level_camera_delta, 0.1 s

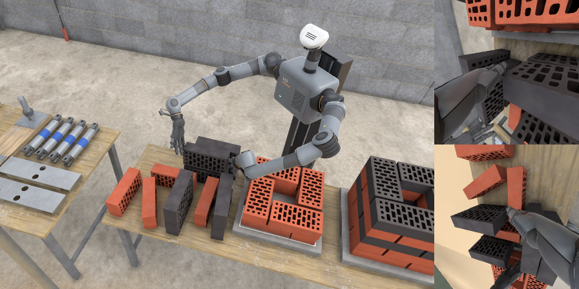R -117 1128 1086, 53 10 -84, -20 98 -1, 28, tips 58 103 74, 33 143 96, 6 152 103, -24 158 73. L 76 1216 963, -80 60 -8, -35 -55 -76, 28, tips 58 -103 74, 33 -142 97, 6 -152 102, -23 -153 85. Base. Camera 1455, 3 72 69, 100 -5 0

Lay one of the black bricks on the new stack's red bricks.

R515492489498504488502t500500500i500500500m500503493r504466541 L485488499505486502499t501500500i500500500m500500499r503528529
